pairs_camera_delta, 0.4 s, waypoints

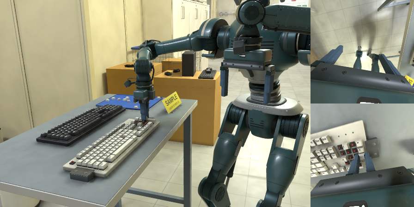R -43 54 1182, 3 96 27, 36 -26 90, 17. L 239 -23 747, 3 96 28, -72 -17 67, 110. Base. Camera 419, -3 -96 -28

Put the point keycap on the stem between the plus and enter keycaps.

R: position x=+0 y=+5 z=+2 grip=-3 | base forward=+0 left=+0 turn_left=+0.0
